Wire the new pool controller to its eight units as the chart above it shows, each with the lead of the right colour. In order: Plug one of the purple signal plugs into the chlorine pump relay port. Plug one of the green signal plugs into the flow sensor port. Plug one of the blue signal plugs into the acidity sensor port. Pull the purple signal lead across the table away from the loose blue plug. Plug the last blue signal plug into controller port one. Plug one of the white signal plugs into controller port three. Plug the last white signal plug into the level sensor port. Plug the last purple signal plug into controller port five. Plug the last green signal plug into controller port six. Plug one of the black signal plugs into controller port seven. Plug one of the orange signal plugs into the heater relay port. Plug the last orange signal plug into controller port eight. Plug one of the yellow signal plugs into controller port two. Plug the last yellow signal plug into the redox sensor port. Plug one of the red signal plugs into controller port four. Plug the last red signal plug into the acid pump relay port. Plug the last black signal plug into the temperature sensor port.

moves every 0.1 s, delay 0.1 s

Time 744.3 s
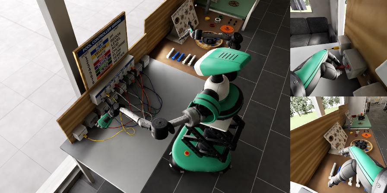C553 R579777613440571537553500585096t515488623i521606624m504606625r487607622l472604602e673770587 L417825435446579527547501588000t515463624i516441625m507455563r490457556l478459551e521770393

L495501506
hold
hold
hold
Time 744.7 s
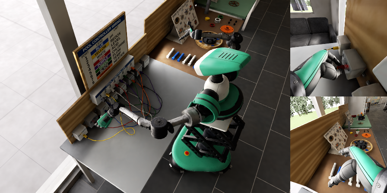C553 R579777613440571537553500585096t515488623i521606624m504606625r487607622l472604602e673770587 L416825436445579527546502589000t515463624i516441625m507455563r490457556l478458551e520771394

L498500503500502500500
L499500501501504500500
L500499500501505500500
L500498499501506500500
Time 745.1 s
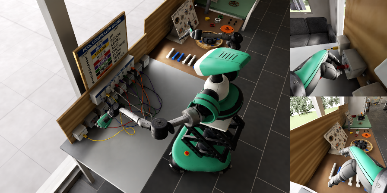C553 R579777613440571537553500585096t515488623i521606624m504606625r487607622l472604602e673770587 L417825435446579529548501588000t515463624i516441625m507455563r490457556l478458551e521771393

L501498499
L502498500500502500500
L501498500500501500500t505468485i507534482l500500499
L501498500t505465482i508537479
